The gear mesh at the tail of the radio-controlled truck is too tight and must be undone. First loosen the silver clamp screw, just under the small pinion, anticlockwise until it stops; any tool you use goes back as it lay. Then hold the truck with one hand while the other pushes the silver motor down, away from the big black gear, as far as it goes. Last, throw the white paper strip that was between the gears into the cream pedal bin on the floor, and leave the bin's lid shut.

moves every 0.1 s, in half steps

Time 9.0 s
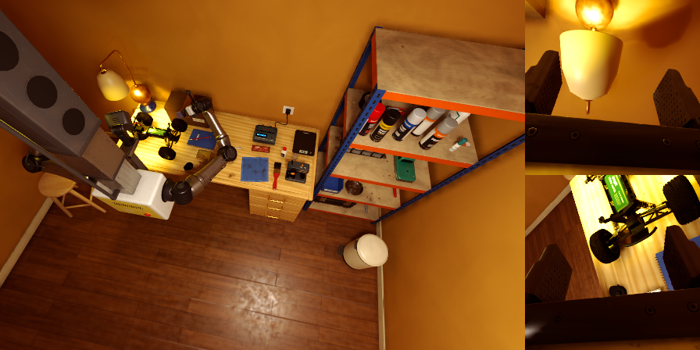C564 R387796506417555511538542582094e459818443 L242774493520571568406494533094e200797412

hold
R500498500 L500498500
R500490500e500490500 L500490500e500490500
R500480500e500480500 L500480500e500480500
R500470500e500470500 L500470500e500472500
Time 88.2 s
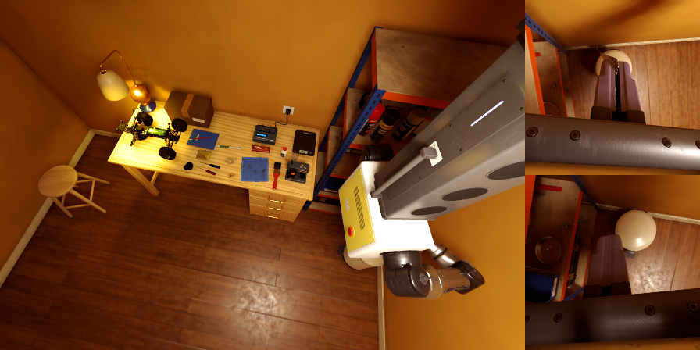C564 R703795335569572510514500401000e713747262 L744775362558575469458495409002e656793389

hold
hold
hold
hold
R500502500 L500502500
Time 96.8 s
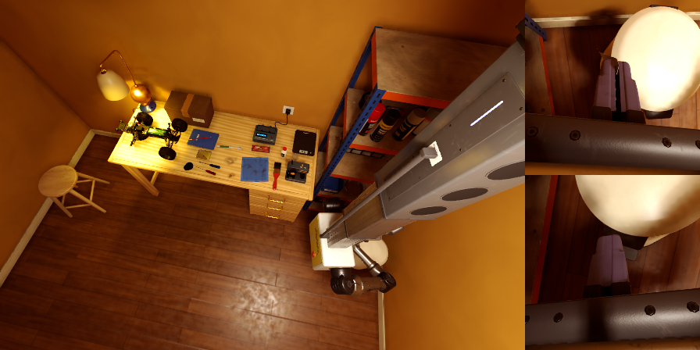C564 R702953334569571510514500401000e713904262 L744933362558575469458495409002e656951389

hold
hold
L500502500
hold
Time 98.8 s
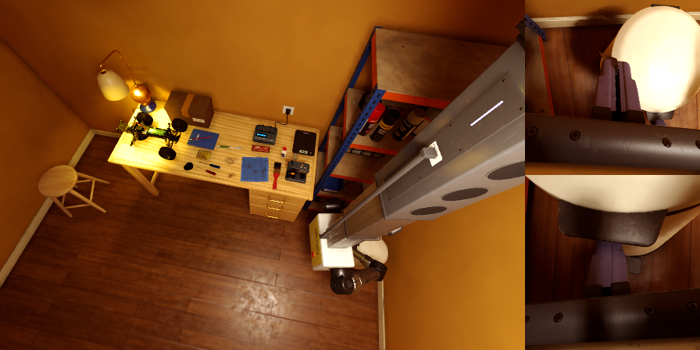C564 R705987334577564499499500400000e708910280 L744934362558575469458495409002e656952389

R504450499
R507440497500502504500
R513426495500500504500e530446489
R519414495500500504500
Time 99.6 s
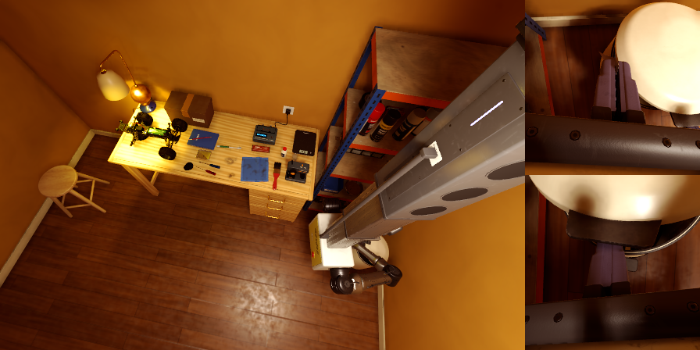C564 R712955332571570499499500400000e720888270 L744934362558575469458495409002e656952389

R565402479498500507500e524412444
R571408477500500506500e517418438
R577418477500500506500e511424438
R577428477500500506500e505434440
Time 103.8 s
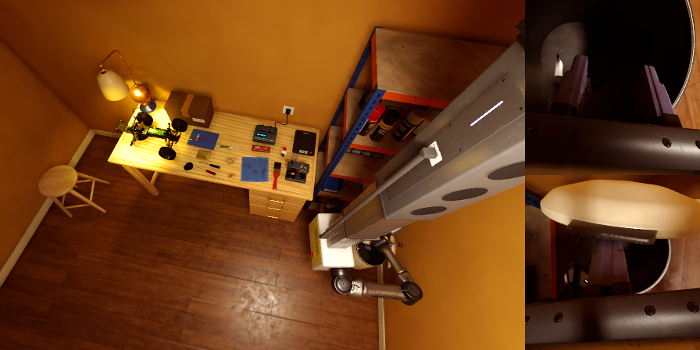C564 R743924322564577499499500400000e723859247 L735974329540574446437479425047e640956377

L490484514
L480466531
L470452550
L469448563502494499500e473500532
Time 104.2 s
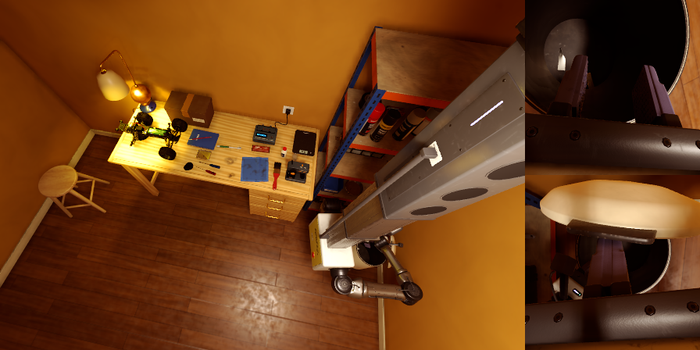C564 R743924322564577499499500400000e723859247 L731968334540574446437479425047e637956381

L487456573505484496500e476500522
R498502501 L508470578507472495500
R482510505499500498500 L526486578509466495500
R461522511 L533494575509464495500
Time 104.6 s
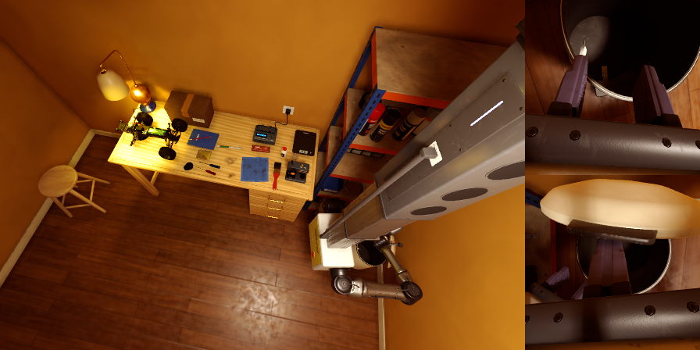C564 R742925322565576499499500400000e723860247 L731962350550575457450484415047e634956384

R445534519500500496500 L533498571509466496500
R438542522500500494500e503534546 L529498564509468496500
R431554522500500494500e501544553 L524498557509472495500
R427564521500500494500e498556556 L521500550507476495500
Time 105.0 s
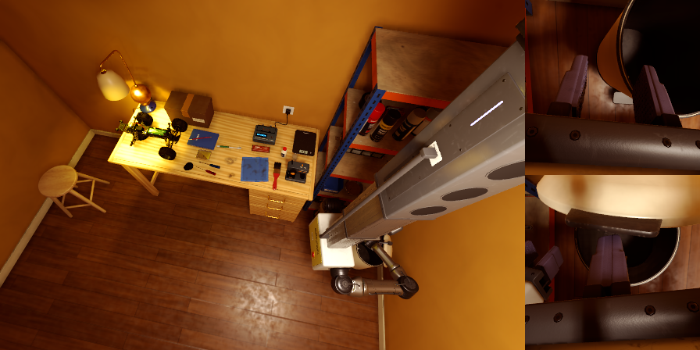C564 R730933326568574499499500400000e724867256 L738961363560576474470491405047e634956384

R427576521500500494500e492574559 L518500540506480498500
R429582523500500494500e487576561 L513498529506484498500
R437594520500500494500e480580561 L506498517504490499500
R444598517500500494500e476582554 L502500506
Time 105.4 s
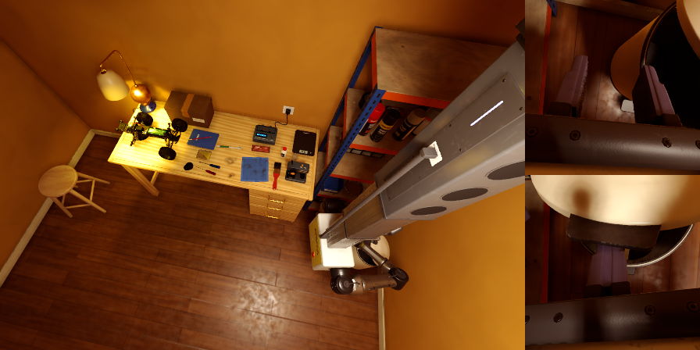C564 R716950331571570499499500400000e721883268 L740961370564575484481495402047e635956383

R454598513500500494500e471582547
R462596512500500494500e468576540
R473594508500500494500e467570532
R481590505500500496500e467564525
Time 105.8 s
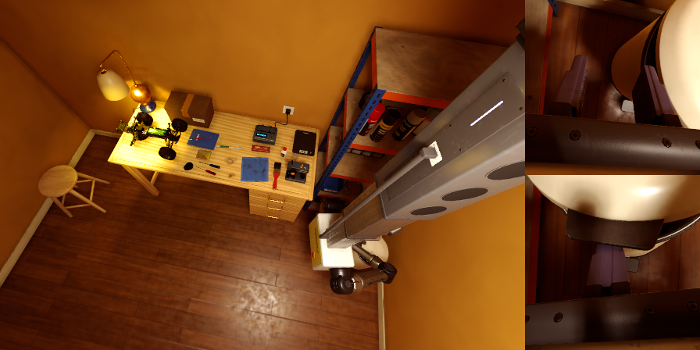C564 R707970333574567499499500400000e715899276 L740961370564575484481495402047e635956383

R488580502500500496500 L500500500
R493566503500500496500
R494554502
R494544502
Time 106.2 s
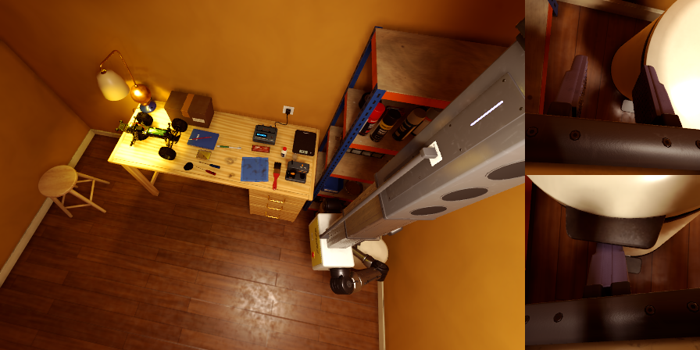C564 R705985334576565499499500400000e709909280 L740961370564575484481495402047e635956383

R484526504500500500500
R471508509
R456492513
R448482516500500500540e488506526
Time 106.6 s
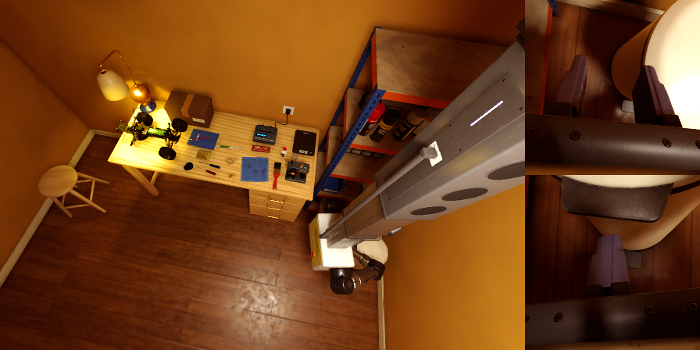C564 R700987336576565499499500400000e706913282 L740961370564575484481495402047e635956383

R456460515500500500540
R472444511500500500540
R485440506500500500540
R490446502499500498540
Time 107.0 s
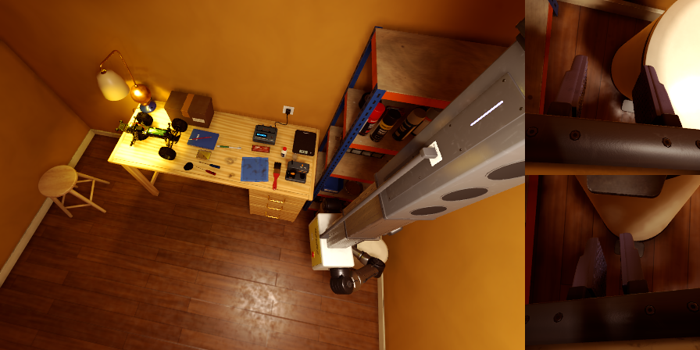C564 R693978338576565499499500400022e707910285 L740961370564575484481495402047e635957383

R492456501499500498535
R493464503500500500500
R494480502
hold
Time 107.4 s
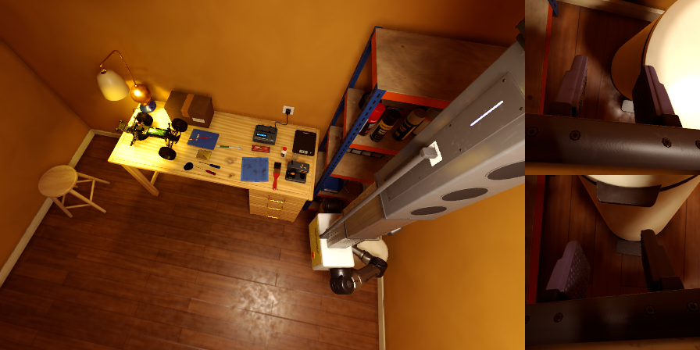C564 R691970338576565499499500400057e708907285 L740961370564575484481495402047e635957383

hold
hold
hold
hold
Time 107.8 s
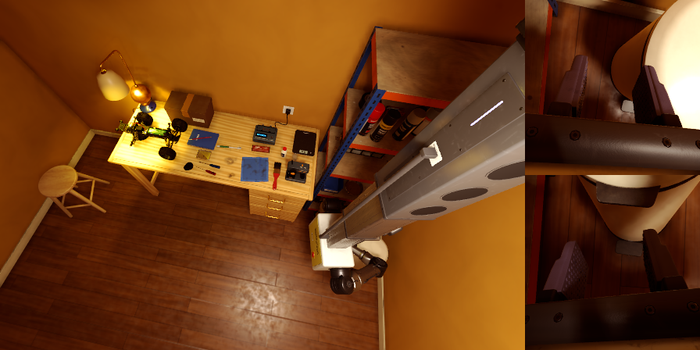C564 R691970338576564499499500400057e708907285 L740961370564575484481495402047e635957383

hold
hold
hold
hold
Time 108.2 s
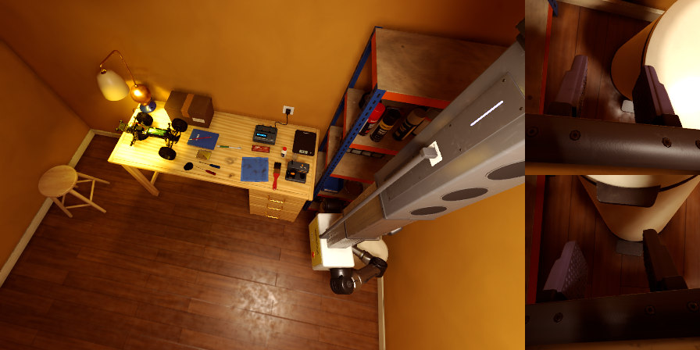C564 R691970338576564499499500400057e708907285 L740961370564575484481495402047e635957383

hold
hold
hold
hold
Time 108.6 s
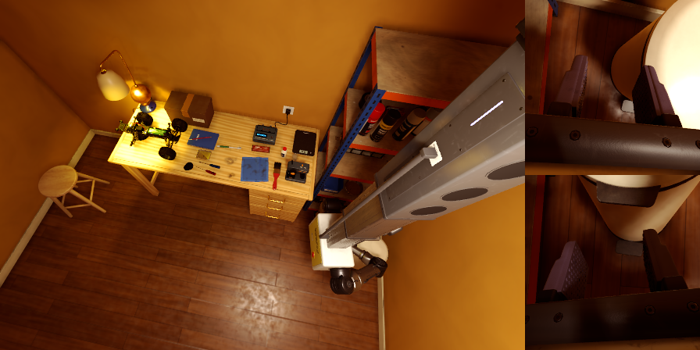C564 R691970338576564499499500400057e708907285 L740961370564575484481495402047e635957383

hold
hold
hold
hold
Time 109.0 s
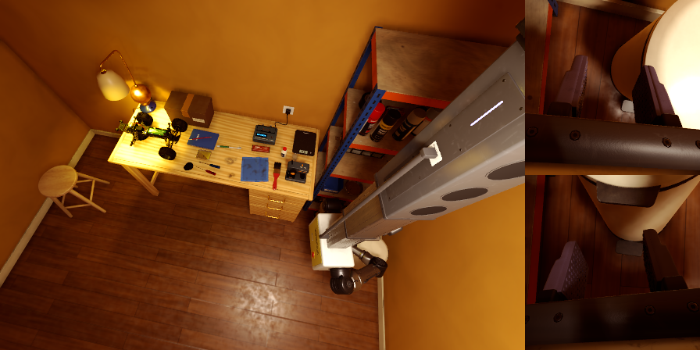C564 R691970338576564499499500400057e708907285 L740961370564575484481495402047e635957383

done
